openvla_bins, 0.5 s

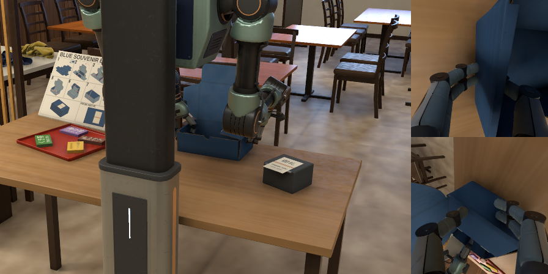R 167 -15 1951, -25 60 76, -6 77 -63, 45, tips 0 -28 144, 12 32 146, -12 35 146. L -74 4 2053, 28 92 28, 88 -13 -46, 12, tips 0 21 143, 12 -8 144, -12 -8 144. Base. Camera 715, 3 -94 -33

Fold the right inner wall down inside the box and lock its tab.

127 132 131 115 119 128 86 128 128 128 128 128 128 128 127 128 128 128 128 128 128 128 0 128 128 128 128 128 128 128 128 128 128 128 128
